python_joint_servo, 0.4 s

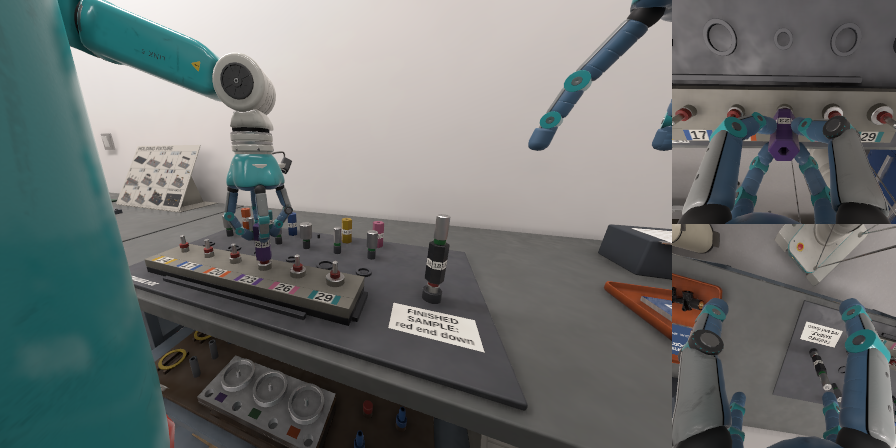R joints 105 19 -67 77 102 -98 -8, 417 45 1094, 0 0 -100, 0 100 0, 126, tips 0 -73 123, 72 0 123, 0 72 123, -72 0 123. L joints 89 113 -100 138 -86 70 25, 270 426 954, -1 -1 -100, 97 -25 -1, 24, tips 0 19 122, 19 0 122, 0 -19 122, -19 0 122. Torso joints 443. Base. Head 50 18. Camera 137 72 1081, 61 73 -30, 77 -64 0
right.servo_j([1.833, 0.332, -1.170, 1.349, 1.782, -1.717, -0.147])
right.gripper.move(0.126)
right.move_thumb(0.000, -0.073, 0.123)
right.move_index(0.072, 0.000, 0.123)
right.move_middle(0.000, 0.072, 0.123)
right.move_ring(-0.072, 0.000, 0.123)
left.servo_j([1.545, 1.974, -1.753, 2.406, -1.496, 1.214, 0.432])
left.gripper.move(0.024)
left.move_thumb(0.000, 0.019, 0.122)
left.move_index(0.019, 0.000, 0.122)
left.move_middle(0.000, -0.019, 0.122)
left.move_ring(-0.019, 0.000, 0.122)
torso.move(0.443)
base.move(0.000, 0.000, 0.000)
head.move(0.872, 0.306)

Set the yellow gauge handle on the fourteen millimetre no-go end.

left.servo_j([1.553, 1.979, -1.743, 2.408, -1.483, 1.228, 0.430])
left.gripper.move(0.052)
left.move_thumb(0.000, 0.033, 0.124)
left.move_index(0.033, 0.000, 0.123)
left.move_middle(0.000, -0.033, 0.123)
left.move_ring(-0.033, 0.000, 0.123)
